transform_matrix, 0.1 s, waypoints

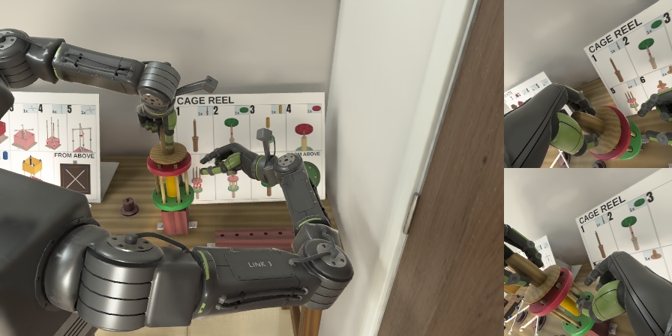R 525 -83 197, -41 85 -34, 90 43 -1, 13, tips 15 28 124, 15 68 126, 6 44 74, -10 40 66, -22 39 60. L 490 -7 272, 1 0 -100, -74 -67 -1, 25, tips 15 -26 124, 24 -66 125, 7 -66 125, -10 -40 66, -22 -39 59. Base. Camera -232 -503 836, 74 30 -60, 38 -93 1
right matrix: -0.142 0.901 -0.411 0.525 0.306 0.435 0.847 -0.083 0.942 -0.006 -0.337 0.197; gripper: 0.013; thumb: 0.015 0.028 0.124; index: 0.015 0.068 0.126; middle: 0.006 0.044 0.074; ring: -0.010 0.040 0.066; little: -0.022 0.039 0.060
left matrix: 0.670 -0.742 0.014 0.490 -0.742 -0.670 0.004 -0.007 0.006 -0.013 -1.000 0.272; gripper: 0.025; thumb: 0.015 -0.026 0.124; index: 0.024 -0.066 0.125; middle: 0.007 -0.066 0.125; ring: -0.010 -0.040 0.066; little: -0.022 -0.039 0.059
base: 0.000 0.000 0.000

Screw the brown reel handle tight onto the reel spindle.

right matrix: -0.151 0.900 -0.408 0.525 0.315 0.435 0.843 -0.082 0.937 -0.001 -0.350 0.198; index: 0.016 0.068 0.126; middle: 0.006 0.044 0.075; little: -0.021 0.039 0.060
left matrix: 0.490 -0.872 0.003 0.489 -0.872 -0.490 0.001 -0.005 0.000 -0.003 -1.000 0.272; gripper: 0.008; thumb: 0.018 -0.054 0.113; index: 0.022 -0.053 0.121; middle: 0.006 -0.054 0.119; ring: -0.010 -0.040 0.063; little: -0.021 -0.040 0.057
